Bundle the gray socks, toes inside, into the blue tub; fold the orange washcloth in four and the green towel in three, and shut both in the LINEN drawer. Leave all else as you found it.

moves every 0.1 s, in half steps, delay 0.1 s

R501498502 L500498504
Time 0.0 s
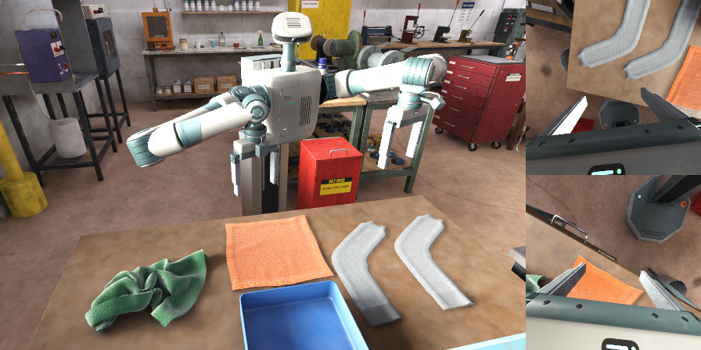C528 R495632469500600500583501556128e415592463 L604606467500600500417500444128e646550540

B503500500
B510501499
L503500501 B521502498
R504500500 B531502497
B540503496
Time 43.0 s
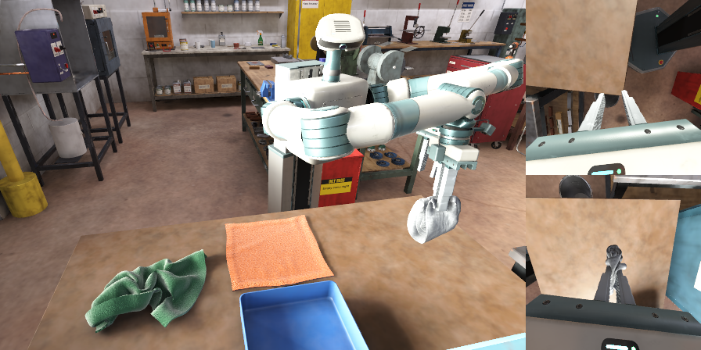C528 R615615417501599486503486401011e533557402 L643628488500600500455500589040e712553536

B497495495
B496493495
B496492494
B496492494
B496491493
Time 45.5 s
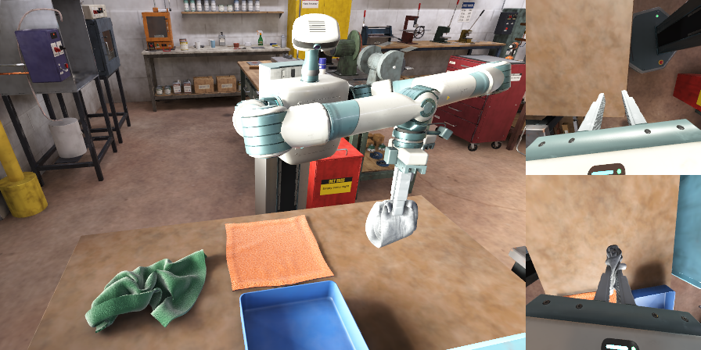C528 R584615412499599486494486401011e501557404 L618628480500600500463500593040e691553521

B495491493
B495491493
B495491493
B495492494
B496492494
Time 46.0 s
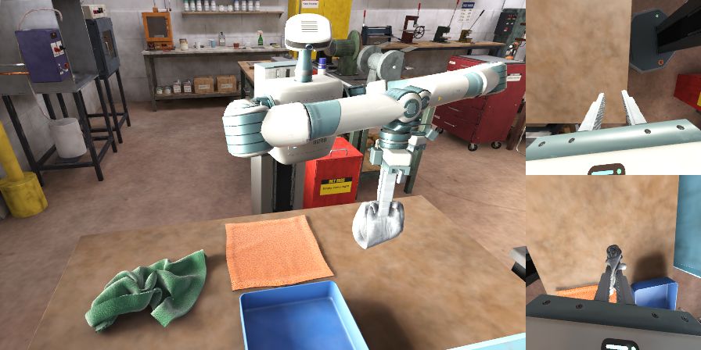C528 R576615411499599486492486401011e494557405 L611628478500600500465500594040e686553518

B496493495
B497494495
B497495496
B498497497
B499498499
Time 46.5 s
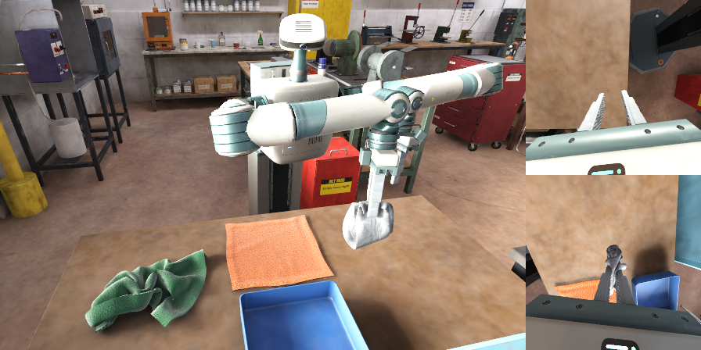C528 R569615410499599486490486401011e487557406 L606628477500600500467500594040e682553515

B499498499
B496492494
B489480484
B482467475
B476457467
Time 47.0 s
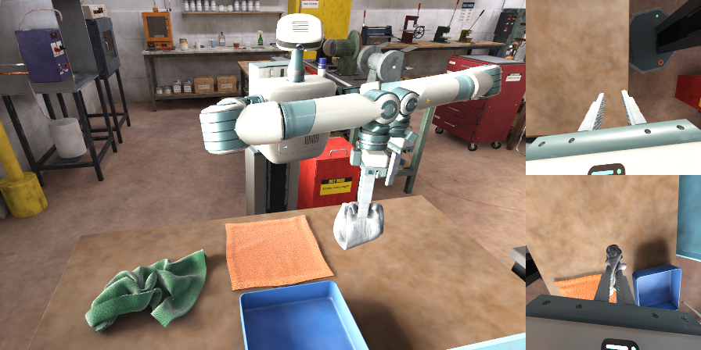C528 R560615409497599486487486402011e479557408 L599628475499600500470500595040e676553512

B472451462
B470449460
B471450461
B475456465
B480465472
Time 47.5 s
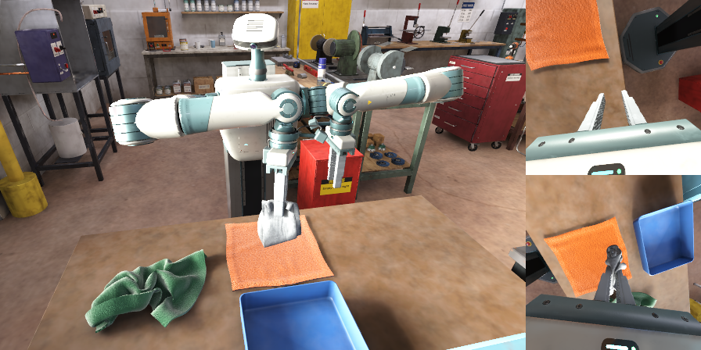C528 R507615411497599486473486405011e430557420 L555628470501600500484500599040e640553496

B487476480
B494489490
hold
hold
hold
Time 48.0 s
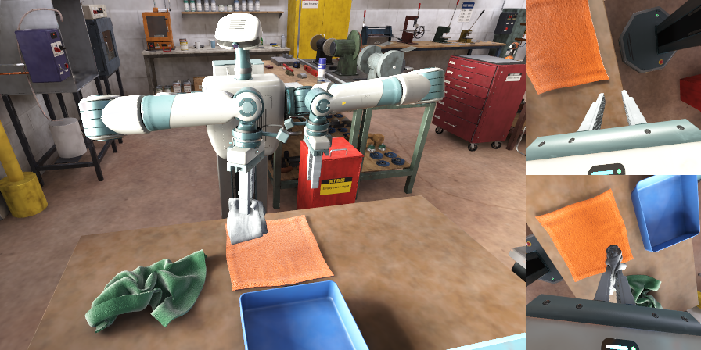C528 R491615412496599487469486406011e410557427 L542628469501600500489500599040e624553490

hold
hold
hold
hold
hold
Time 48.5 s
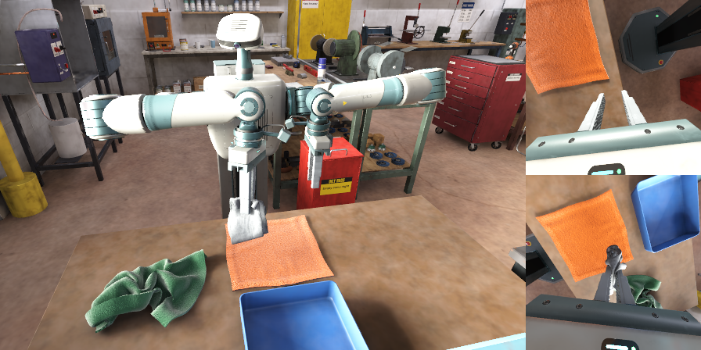C528 R491615412496599487469486406011e410557427 L542628469500600500489500599040e624553490

hold
hold
hold
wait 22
R519498462494490501500
R536500419487482500500
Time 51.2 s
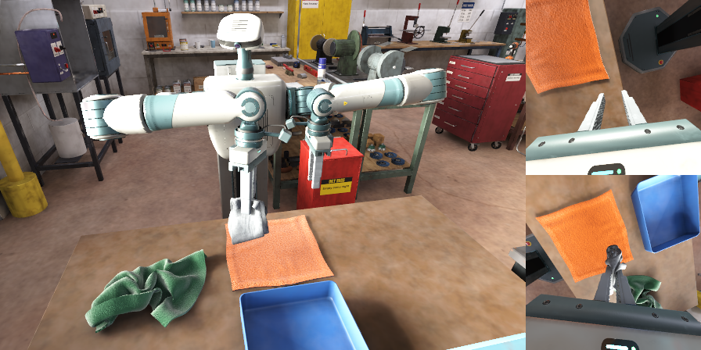C528 R492615411496599486470485406011e410557427 L542628469500600500489500599040e624553490

R552500389483476502500
R554500381480474501500
R556500380480474501500
R556498380479472499500
R556498380479472499500
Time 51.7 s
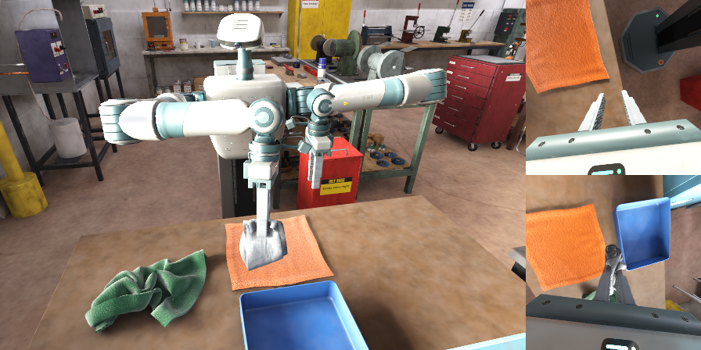C528 R503615388498597476487475404011e420558425 L542628469500600500489500599040e624553490

R556498380478472500500
R556498380478472500500
R556498380478472500500
R555502383478472500500
R551510387478474500500
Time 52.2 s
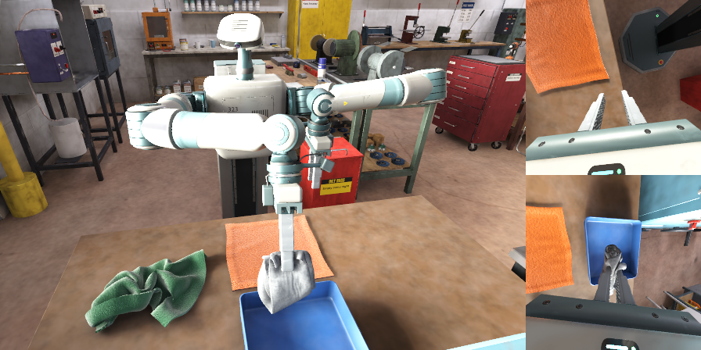C528 R515616362504593463506463407011e435561425 L542628469500600500489500599040e624553490

R542534401482480500500
R530558418488486499500
R518582442
R507594465500496500500
R498594501505500502500
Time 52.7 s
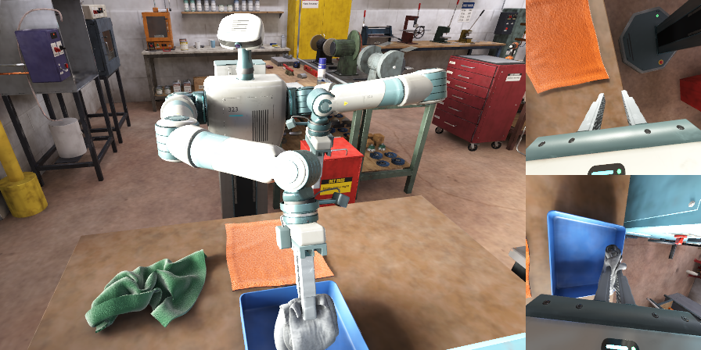C528 R523627343508590457517456412011e450570426 L542628469500600500489500599040e624553490

R491586531513500503500
R488576555517500503500
R485570564520498504500
R484564566522498504500
R485556564522498504500
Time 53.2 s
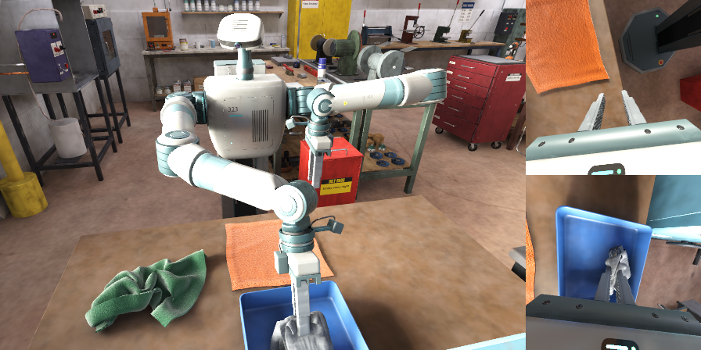C528 R522645351506594466517465408011e449579425 L542628469500600500489500599040e624553490

R491536545
R495516525
R496502509503500501500
hold
hold
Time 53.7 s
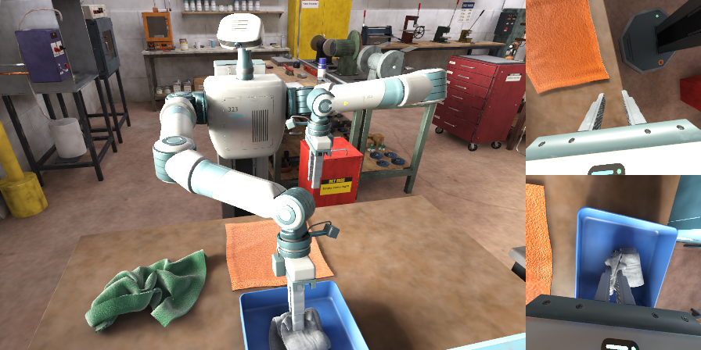C528 R520651358505596474518474405011e447583424 L542628469500600500489500599040e624553490

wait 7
R496496506503500501500
R496492509504500500510
R496490511505500502500
R496482513505498502513
R496450513507498501500
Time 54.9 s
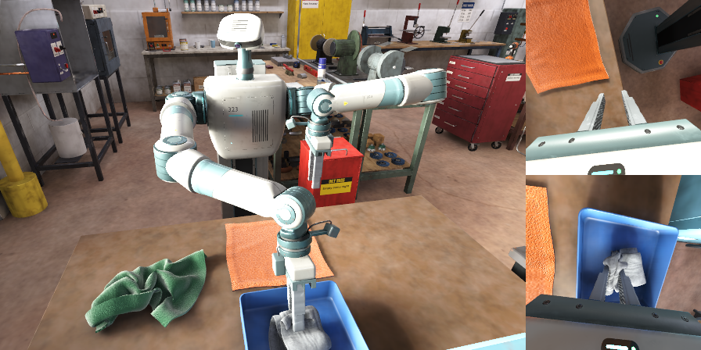C528 R520651359504597476518476405021e447582425 L542628469500600500489500599040e624553490

R494414514507500501512 L497500495
R486398521507500501500 L495504462502498499500
R473408531510500502500 L492510426503498501500
R446442548515498504500 L489516398504496500500
R420474563520498504500 L488518387503496501503
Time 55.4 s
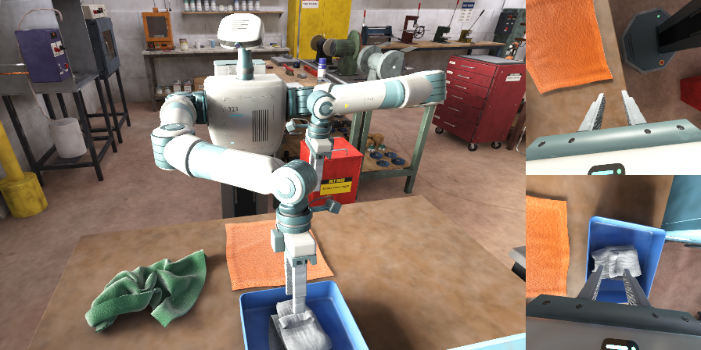C528 R518635362504598481519481404046e446574425 L542629464500600501488499599040e622554487

R403496578522498504500 L486518384503496501500e461522450
R398504582522498504500 L487516386503496501500e457518450
R404516584522500504500 L489516385e452516448
R412532582522502504500 L490516386502498499500
R423556579522504504500 L492518386502496499500
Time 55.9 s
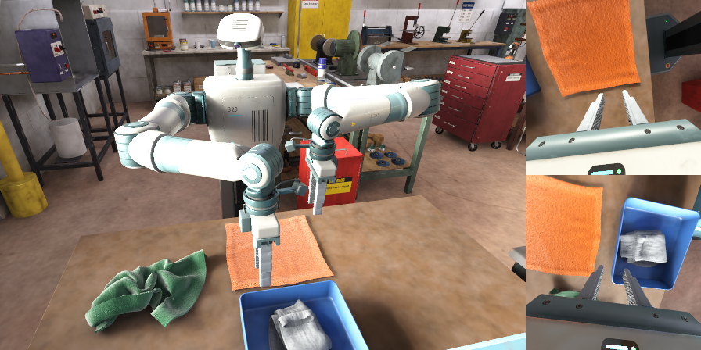C528 R498634379501600497520497402046e421574423 L539633436499600505485495599043e612560475

R436568573520506504500 L492520386503496501504
R459554552 L497526387
R479530529 L502532389e443528453
L511540394
L516542402
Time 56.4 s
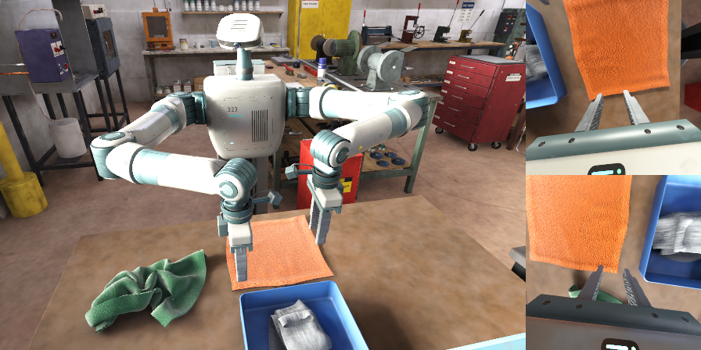C528 R488644390499600506517506402046e411580423 L538638414499600508483492598047e602565466

L513532433
L507516465
hold
hold
hold
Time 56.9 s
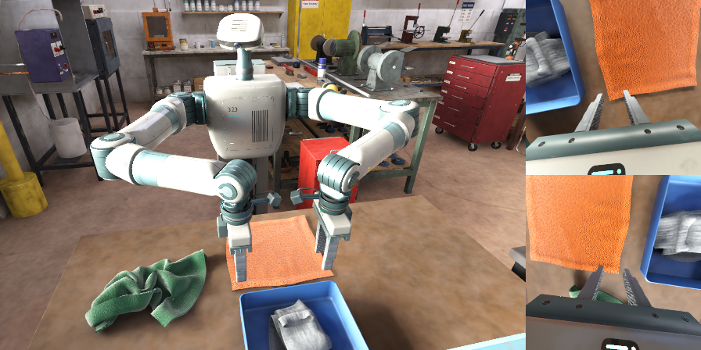C528 R488644390499600507517507402046e411580423 L540644400499600508483492598047e596569461

R495530503e502512499 L498530505
R489562505500502500500 L498562510
R487578506 L496578511
R493566504 L498566505e497536495
R497540504 L497540504
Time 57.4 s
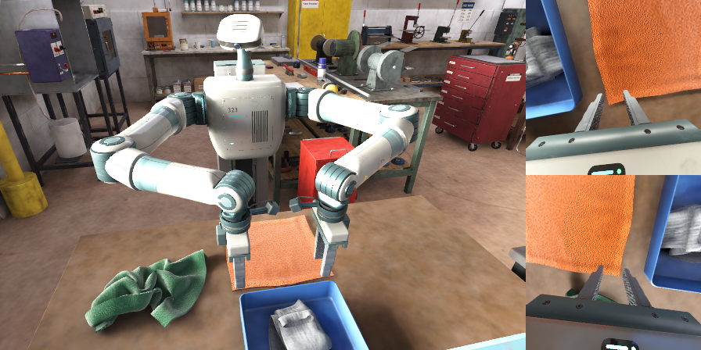C528 R486653391499600507517507402046e410583423 L540653401499600507483493598047e596574461

hold
R498502510 L499504512
R497502517500500500493 L498504519500500500493
R496502524 L496504524
R496502527500500500484 L495504530503500501477
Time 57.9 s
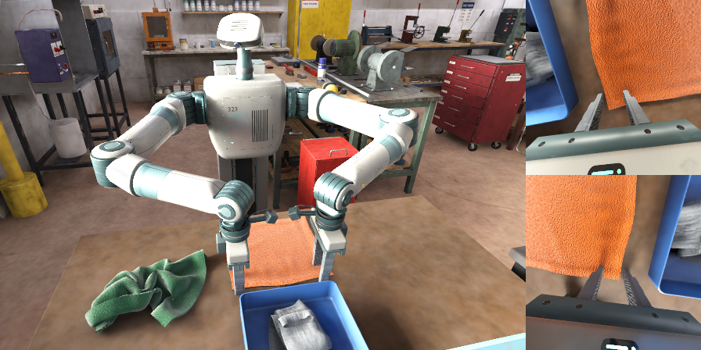C528 R486657392499600507516507402040e409586424 L540657402499600506483494598047e597576461

R496504527 L496504527
R496504522 L496506524
R497504517 L498504519
R497504513503500501500
R499504507
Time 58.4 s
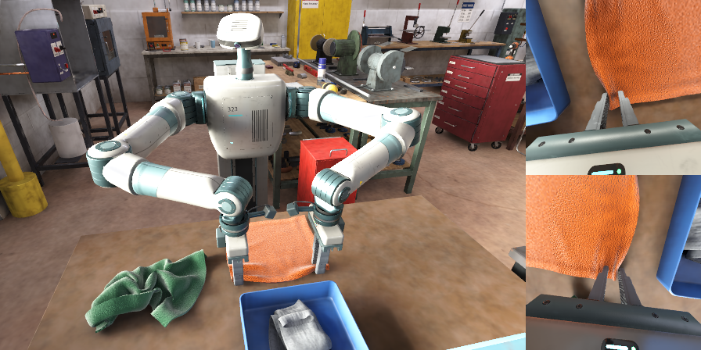C528 R485657396499600506516506402024e407586424 L539657407498600507483493598024e599576462

R500504504500500500490 L500504504500500500490
R499504503500500500490 L500504504500500500490
R499504503500500500490 L501506502499500498493
R500504500500500500493 L501506502502500499493
R500504500500500500493
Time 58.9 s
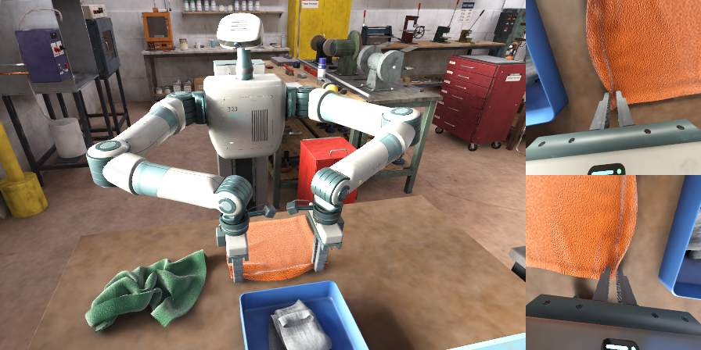C528 R485657397499600507516507402013e407586424 L539657407498600507483493598007e599576462

L501506502500500500500
hold
hold
hold
hold
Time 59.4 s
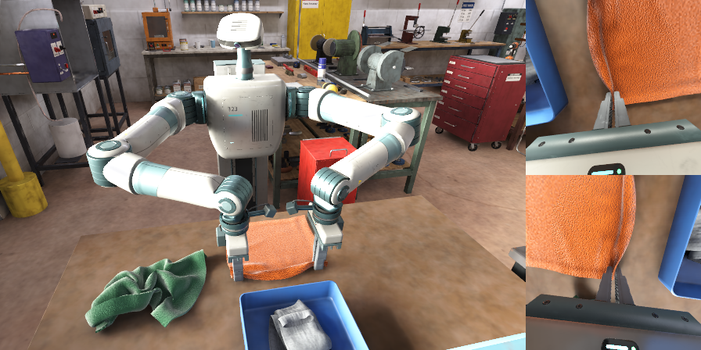C528 R485657397499600507516508402008e407586424 L539657408499600507483493598006e599576462

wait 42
R496474513496500500500 L499472512497500499500
R493442526493500499500 L496440524493500499500e517458516
R491418545490500498500 L492416542490500498500
R489410559490500498500 L489408559490500498500
R488418573490500498500 L489420571490500498500
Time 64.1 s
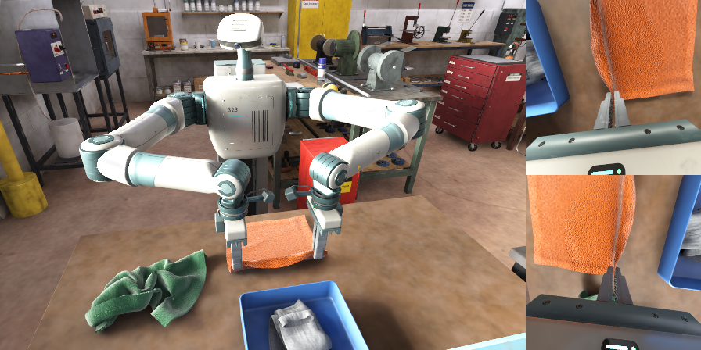C528 R484648401500600503516503401005e404582424 L538648412499600503483497599006e602570465

R486434579490500498500 L487434576490500498500
R485452586491500500500 L486454583490500498500
R483468591491500500500 L484466589492500497500e525468528
R483484596491500500500 L484484593492500497500e521478523
R484500598492500497500 L484500593493500499500e519488520
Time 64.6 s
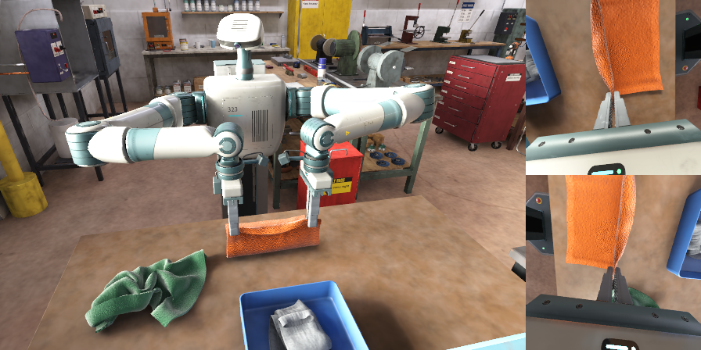C528 R481636421501600494516494402005e396573427 L535636431501600494483506598006e610559473

R484520593492500497500 L485520590493500499500e516500514
R486536588493500499500 L487536585491500500500
R486552579491500500500 L487552576490500498500
R489564571491500500500 L488564569490500498500
R489574559490500498500 L490574556492500497500
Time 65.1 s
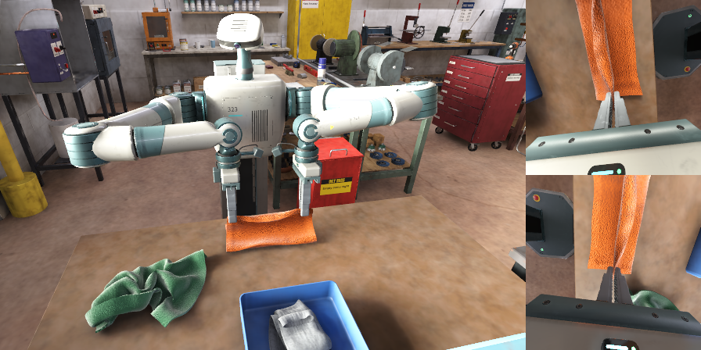C528 R478642438502599487516487402005e394575427 L533642447502599487483513598006e612560475

R491576545492500497500 L491574545493502499500
R495554530 L494554528
R498528514
hold
R499500503 L499500503
